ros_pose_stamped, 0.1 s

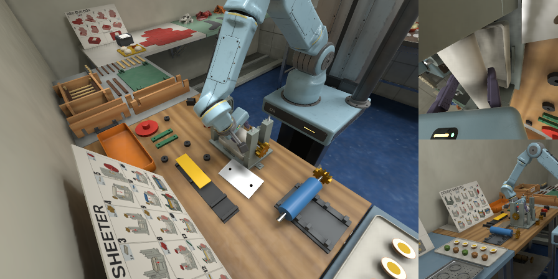R 474 12 74, -48 0 -88, 88 0 -48, 54. Base. Camera 815 343 539, -41 -58 -70, -78 62 -6
pose: {position: {x: 0.4739, y: 0.0120, z: 0.0743}, orientation: {x: -0.686, y: -0.684, z: 0.173, w: 0.175}}
gripper: {position: 0.0542}
base: {forward: 0.0000, left: 0.0000, turn_left: 0.000}

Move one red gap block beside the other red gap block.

pose: {position: {x: 0.4784, y: 0.0117, z: 0.0813}, orientation: {x: -0.686, y: -0.684, z: 0.173, w: 0.175}}
base: {forward: 0.0000, left: -0.0001, turn_left: 0.000}
